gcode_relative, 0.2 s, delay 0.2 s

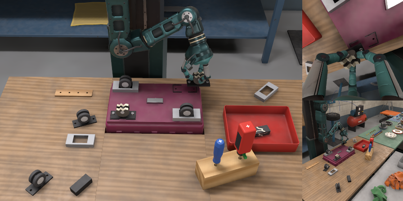R 74 277 113, 0 1 -100, -71 -71 -1, 27, tips 0 -23 151, 17 10 150, -20 11 151. Base. Camera 1164 353 1096, -68 -16 -72, -22 98 -1

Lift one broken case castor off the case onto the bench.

G91 G1 X-8.8 Y36.7 Z-17.4 A0.5 B0.1 C3.3 S12.0
M100 (index) 1.0 0.0 0.1
M100 (middle) -1.0 0.0 0.0
